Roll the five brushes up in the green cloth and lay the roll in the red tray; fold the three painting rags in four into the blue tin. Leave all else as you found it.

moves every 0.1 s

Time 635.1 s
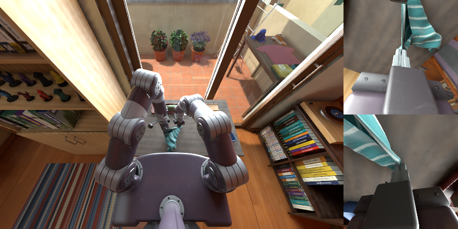C557 R516724366503600495456506590003e526607335 L486696346500600500542500409002e480571330 E500557

hold
hold
hold
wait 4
R500499498501500500500
R500495498502500501500
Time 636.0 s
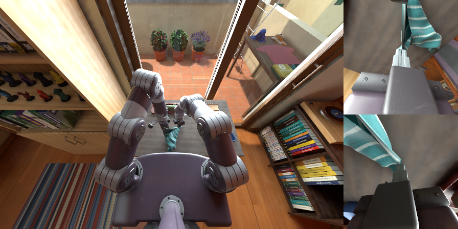C557 R516723366503600495456506590000e526607334 L486696346500600500542500409002e480571330 E500557

R499492499503499501500
R499489499503500501500
R498488499504500501500
R498489499503500501500
hold
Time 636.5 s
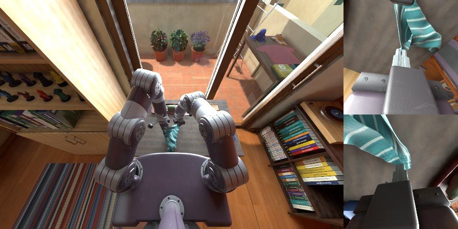C557 R516719366501600500456500590000e526601333 L486696346500600500542500409002e480571329 E500557

hold
R500499500
hold
hold
hold
R498498498500500500540
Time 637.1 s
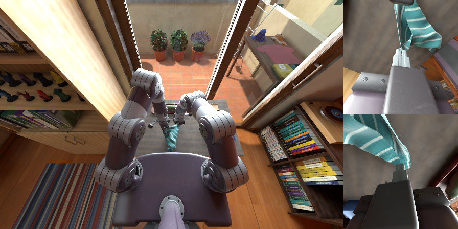C557 R516718366501600500456500590000e526601333 L486696346500600500542500409002e480571329 E500557

R496497497500500501540
R495497497500500500538
R496497497
R497498498
R499499498
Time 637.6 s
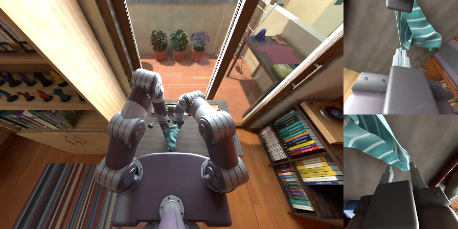C557 R514717365501600500456500590044e525600332 L486696346500600500542500409002e480571329 E500557

hold
hold
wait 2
R498500502501500500486
R497500505
R496500506
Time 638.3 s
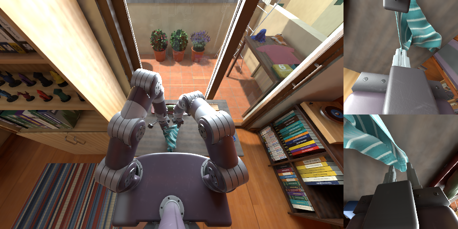C557 R513718366501600500456500590030e525600332 L486696346500600500542500409002e480571329 E500557

R496500506
R496500505
R497500505
hold
hold
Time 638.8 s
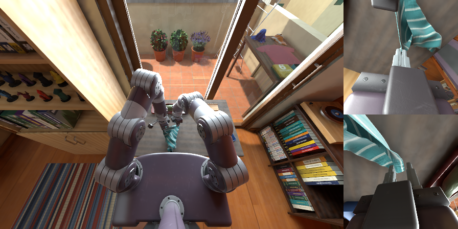C557 R511718369500600501456500590030e524602333 L486696346500600500542500409002e480571329 E500557

hold
R500499499
hold
hold
R501499500
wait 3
R500501498499500500476 L500502499
R501502498497500499500 L500505499
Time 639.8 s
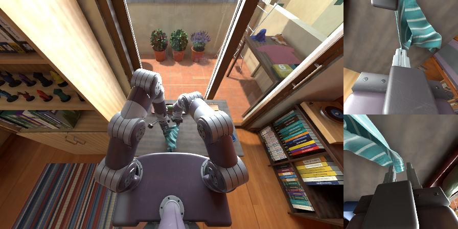C557 R512718369500600500456500590019e524602333 L486697346500600500542500409002e480571330 E500557

R501502499497500499500 L500506499
R501501499497500499500 L500506499
R501502498497500499500 L501506499
R501502498498500499500 L501505499
R501501499499500499500 L500503499
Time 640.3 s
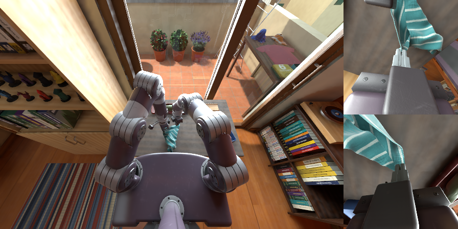C557 R512720368503600494456506589001e524605334 L486700346500600500542500409002e480575331 E500557

hold
hold
hold
R500501499
R500504499
R500506499
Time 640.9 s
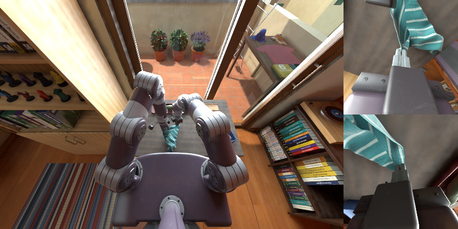C557 R512721369503600494456507589001e524607334 L486701346500600500542500409002e480575331 E500557

R500506499
R500505499
R500504500
R500503499
R500502499
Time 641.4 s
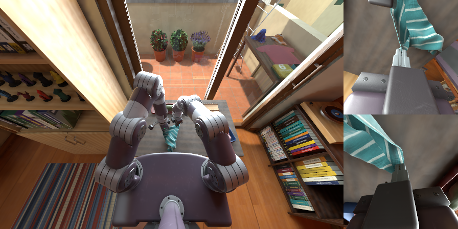C557 R512724369503600494456507589001e524609335 L486701346500600500542500409002e480575331 E500557

R500502499
hold
hold
R501502499500500500521
hold
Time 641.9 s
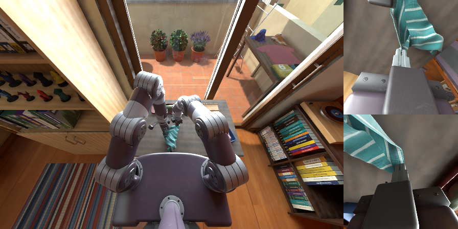C557 R512724369503600494456506589008e524609335 L486701346500600500542500409002e480575332 E500557

R500502498
hold
hold
hold
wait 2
R500502498499500500526
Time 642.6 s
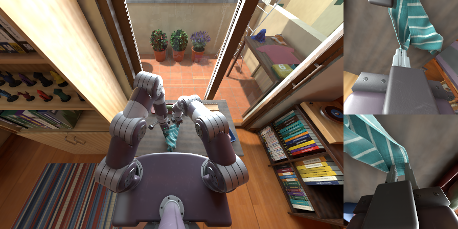C557 R512724369503600495456506589022e524609335 L486701346500600500542500409002e480575332 E500557

hold
hold
hold
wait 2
R501503498501500500500
R501504498503500501500
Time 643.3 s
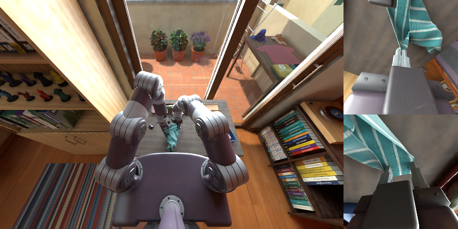C557 R512723369502600496456505589047e524609335 L486701346500600500542500409002e480575332 E500557

R501504498503500501500
R501504498503500501500
R501503498502500501500
hold
hold
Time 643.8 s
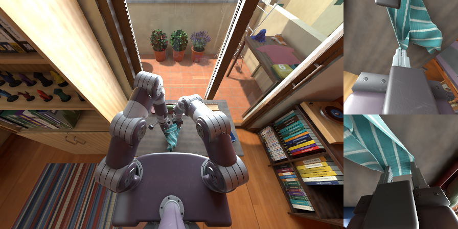C557 R512724369500600501455499589048e525607334 L486701346500600500542500409002e480575332 E500557

R500503498500500500497
hold
R501503498499500500497
hold
R500503498500500500497
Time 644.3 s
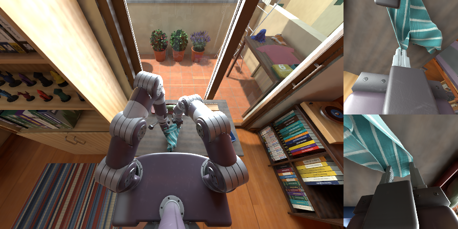C557 R512724369500600500455500589042e525608334 L486701346500600500542500409002e480575332 E500557

hold
R501503498500500500497
hold
R501503498500500500497
hold
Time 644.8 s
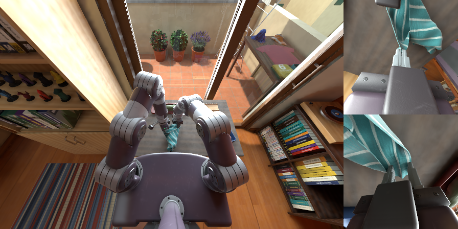C557 R512724369500600501455499589034e525607334 L486701346500600500542500409002e481575332 E500557

R500503498499500500497
hold
R500503498500500500497
hold
R501503498500500500497
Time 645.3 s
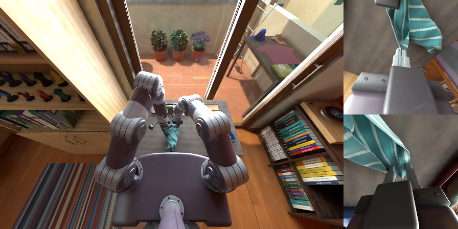C557 R512724369500600501455499590029e525607334 L486701346500600500542500409002e480575332 E500557

hold
R501503498499500500497
hold
R500503498500500500497
hold
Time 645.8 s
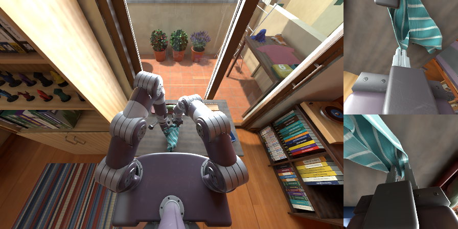C557 R512724369500600501455499590021e525608334 L486701346500600500542500409002e480575332 E500557

R501503498500500500497
hold
R500503498499500500497
hold
R501503498500500500497
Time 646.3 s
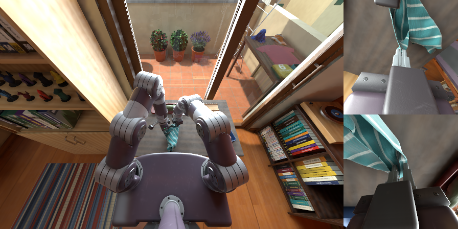C557 R512724369500600500456500590015e525608334 L486701346500600500542500409002e480575332 E500557

hold
R501503498500500500497
hold
R501503498499500500497
hold
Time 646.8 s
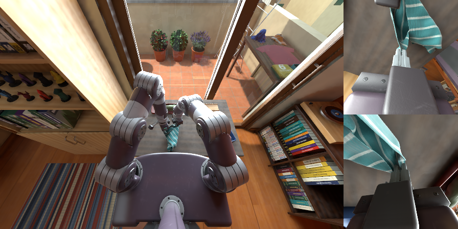C557 R512724369500600501455499590006e525608334 L486701346500600500542500409002e480575332 E500557

hold
R500503498500500500500
hold
hold
hold
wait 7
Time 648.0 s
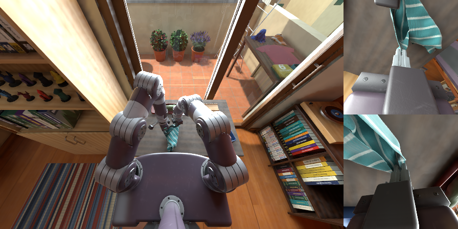C557 R512724369500600501455499590006e525608334 L486701346500600500542500409002e480575332 E500557

R501503498500500500497
hold
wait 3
R501503498499500500504
R501498497 L500497500
R502490496500499500500 L499494502500498500500
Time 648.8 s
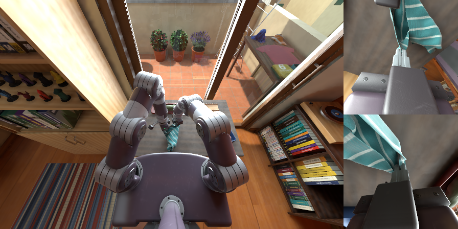C557 R512724369500600500455500590003e525607334 L486700346500600500542500409002e480575331 E500557

R502483497500498500500 L498491502500497500500
R502479497500497500500 L497490502501496500500
R501478497 L497490502501496500500
R501478497500498500500 L498491502500497500500
R502479497499498500500 L498491503500497500500
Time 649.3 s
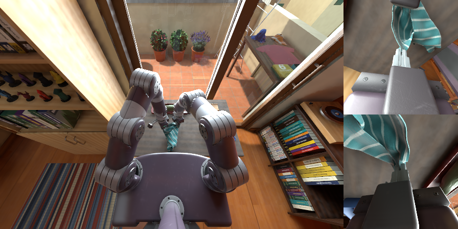C557 R513714368500600501452499588003e526597332 L484696348500600500547500412002e478571330 E500557

R503480497 L498490503500498500500
R504479498 L497489503
R505479498500502500500 L497488504500502500500
R506479498500505500500 L497487505500505500500
R507479499500507499500 L497487504500507500500
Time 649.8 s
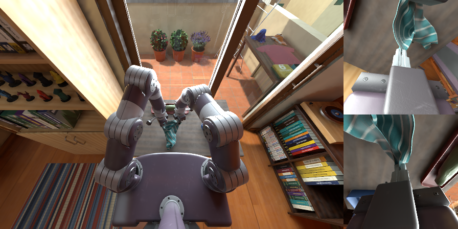C557 R515703367499600501454499589003e528588330 L483690350500600500546500411002e476567328 E500557

R508479500500507499500 L498487504500507500500
R508480499500507500500 L498486505500507501500
R507480499500507500500 L497486505500507501500
R507479499499507500500 L497486505500507500500
R507479499499507500500 L497486505500507500500
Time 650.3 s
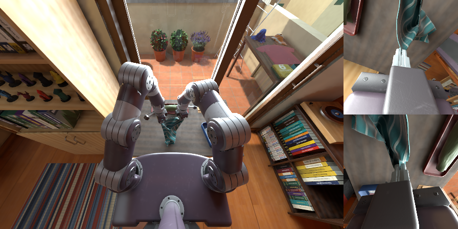C557 R519692367500600501466499594003e531579327 L482683353500600500535500406002e473562325 E500557

R507480499500507500500 L497486506500507500500
R506481500500507500500 L498486507500507500500
R505481502500506500500 L499485509500506500500
R503481503500506499500 L499484510500506500500
R503481503500505499500 L498484510500505500500
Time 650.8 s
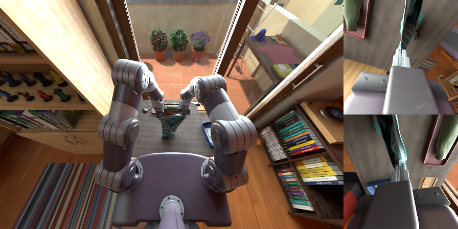C557 R522682368500600501477499597003e534572324 L481676358500600500523500403002e471558323 E500557

R502481504499505500500 L498483511500505500500
R502482504500505500500 L499483511500505500500
R502482504500505500500 L500483511501505500500
R503482504500505500500 L499483511501505500500
R503481504500505500500 L499483511500505500500
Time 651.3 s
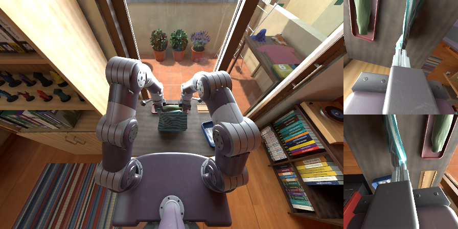C557 R524673370500600500486500599003e535567322 L480667364500600500514500401002e469555321 E500557

R503482504500505500500 L499484512500505500500
R503482504500505500500 L499484511500505501500
R502482504500505500500 L499483511500505501500
R502482503500505500500 L499484511500505500500
R502483503500505500500 L499486510500505500500
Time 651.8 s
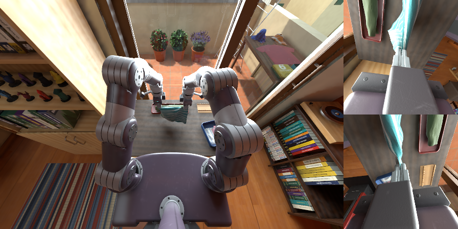C557 R525664373500600500495500600003e537563320 L479659370500600500505500400002e468554320 E500557

R502487503500504500500 L499488507500504500500
R501492501 L500492504
L500496501
R500498499 L500498500
hold
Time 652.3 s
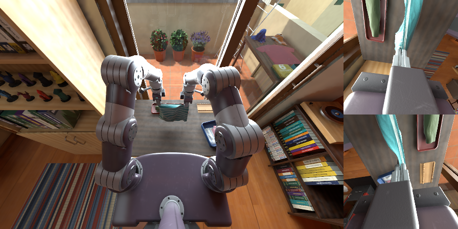C557 R525660374500600500499500600003e537561319 L479655373500600500502500400002e467554320 E500557

hold
R500499499500501500500 L500499499501501500500
hold
L500499499500500500500
hold
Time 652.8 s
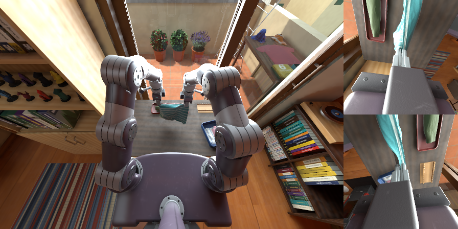C557 R526660374500600500500500600003e537561319 L479655373500600500501500400002e467554320 E500557

hold
hold
hold
hold
hold
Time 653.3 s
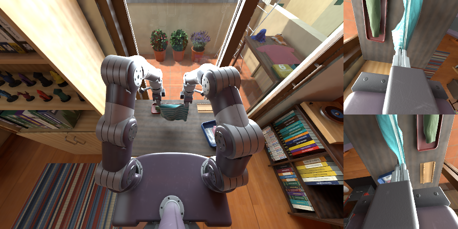C557 R526660374500600500500500600003e537561319 L479655373500600500501500400002e467554320 E500557

hold
hold
hold
hold
hold
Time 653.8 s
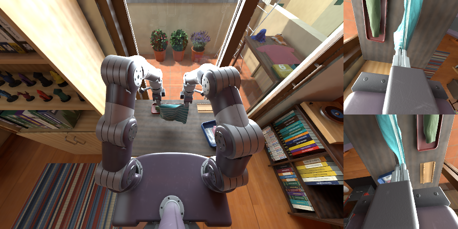C557 R526660374500600500500500600003e537561319 L479655373500600500501500400002e467554320 E500557

hold
hold
hold
hold
hold
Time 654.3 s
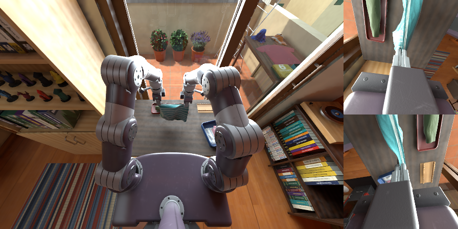C557 R525660374500600500500500600003e537561319 L479655373500600500501500400002e467554320 E500557

hold
hold
hold
hold
hold
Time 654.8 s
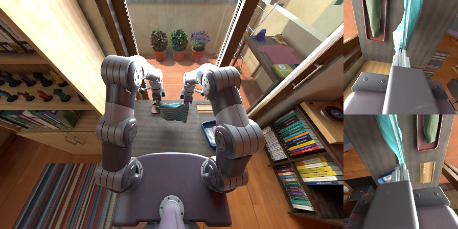C557 R525660374500600500500500600003e537561319 L479655373500600500501500400002e467554320 E500557

hold
hold
hold
hold
hold
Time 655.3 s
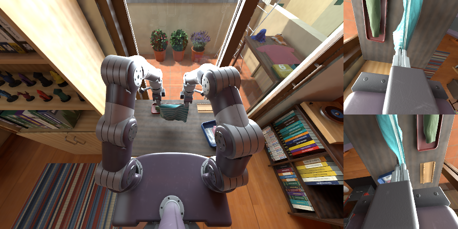C557 R526660374500600500500500600003e537561319 L479655373500600500501500400002e467554320 E500557

hold
hold
hold
hold
hold
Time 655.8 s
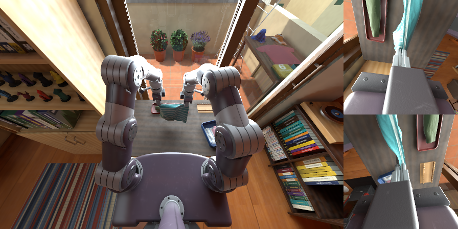C557 R526660374500600500500500600003e537561319 L479655373500600500501500400002e467554320 E500557

hold
hold
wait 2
R501502502 L499504502500497500500
R501505505 L499508506500494500500
R501507508 L499510508500493500500
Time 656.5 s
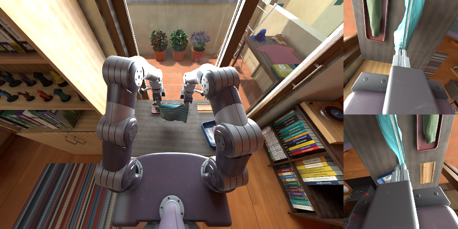C557 R526661375500600500500500600003e537562321 L479657375500600500505500400002e467555322 E500557

R501507508 L499510508501493500500
R501507507 L498510507501493500500
R501507506 L498509507500493500500
R501507506 L499509506500494500500
R501508506 L499510505500495500500
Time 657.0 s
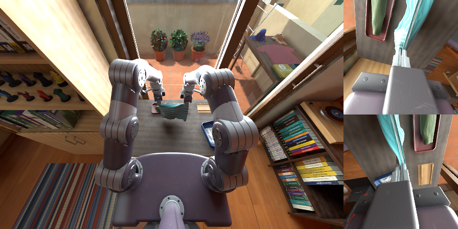C557 R526665379500600500500500600003e537567324 L479663379500600500518500402002e468560327 E500557

R501509504 L499511504501496500500
R501510501 L500511502
R501510498 L500511499500499500500
R500511496 L500511497
R500512494 L499512494
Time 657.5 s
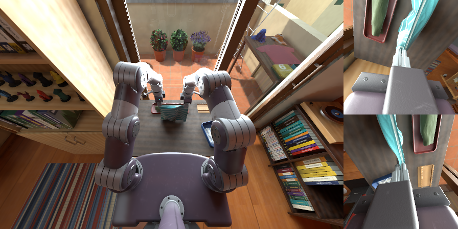C557 R526671380500600500500500600003e537570327 L478669380500600500522500402002e468565329 E500557

R500512492 L499512491
R500511489 L500512489
R500511487 L500511487
R501512485 L500512484
R501512484 L500512482500501500500
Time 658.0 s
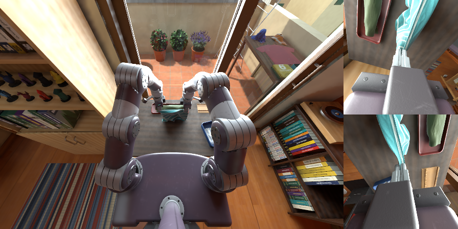C557 R526678375500600500500500600003e536572326 L478676374500600500522500402002e469565330 E500557

R500512482 L500513482
R500512482 L499513481500501500500
R500513481 L499513481500501500500
R500513482 L500513480500502500500
R501512482 L500513480
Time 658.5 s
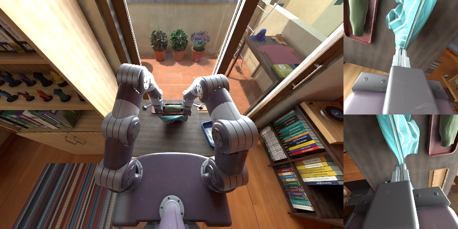C557 R526685366500600501500499600003e536572325 L479683365500600500519500402002e470566330 E500557

R501513481 L500513480500502500500
R500513480 L500514479500502500500
R500513479 L499515478500502501500
R500512479 L499514478500503500500
R501513479 L500514478500503500500
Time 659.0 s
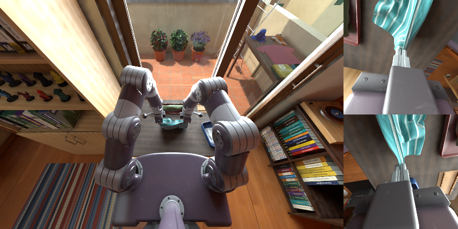C557 R526692356500600500500500600003e535574323 L479691354500600500516500401002e472568330 E500557

R501513479 L500514478500503500500
R500513479 L499515477500503500500
R500513479 L499514478500503500500
R500512480 L499514478500503500500
R501510480499500499500 L500512479499503500500
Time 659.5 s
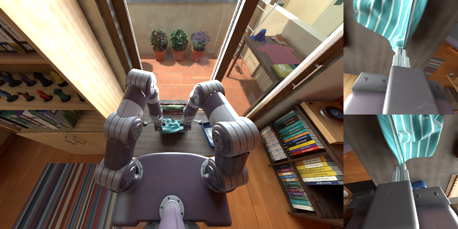C557 R526700346500600500500500600003e533577322 L479699343500600500510500401002e475573331 E500557

R501509481 L500511479499503500500
R500509481498500500500 L500510480498503500500
R500508481 L500509481498503500500
R501508482498500500500 L499509481498503500500
R501508482 L499509481498503499500
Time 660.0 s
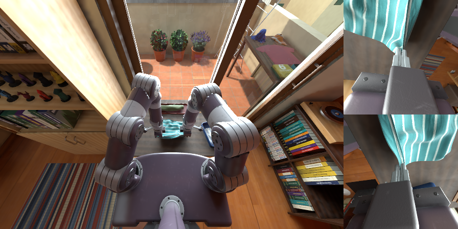C557 R527705337500600497499503600003e531580322 L479705333500600497505497400002e478578332 E500557

R500508483498500500500 L500509482498503500500
R500506485 L500507485499502500500
R501504489 L499505489499502500500
R500501493 L499502493
R500500497
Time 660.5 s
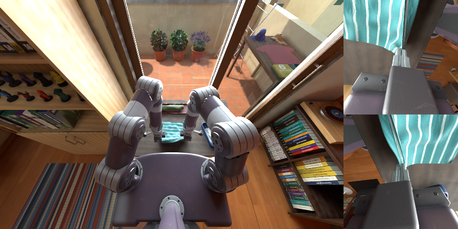C557 R527708330500600496499504600003e531582321 L479708327500600495501495400002e480581333 E500557

hold
Le503501504
L500500499
hold
hold
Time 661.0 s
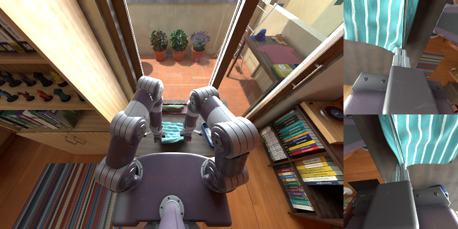C557 R527708330500600496499504600003e531582321 L479709327500600495501495400002e480581333 E500557

R501498500500501499500 L499496504501501500500
R502497502500502499500 L498494509501502500500
R503497504501503500500 L498493512501502500500
R503498506501503500500 L499494513501502501500
R503498508502503500500 L499495515501503501500
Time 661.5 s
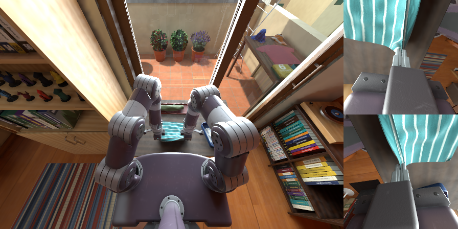C557 R527707332500600496503504600003e531581322 L478706331500600496498496400002e478579333 E500557

R503498510 L500495517502503501500
R503498512502502499500 L500495518502502500500
R503499514502503499500 L500495519502502500500
R503499514 L500497520501502500500
R503500515501502500500 L500498521501502501500
